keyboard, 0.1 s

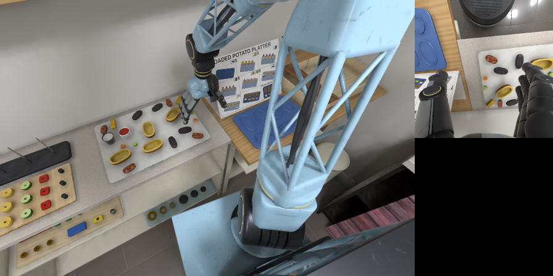R -15 592 563, 0 100 0, -94 0 -35, 152, tips 0 -92 176, 30 90 178, 0 90 178, -30 90 178. Camera 784, 0 82 57, 100 0 0

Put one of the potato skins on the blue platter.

> f4
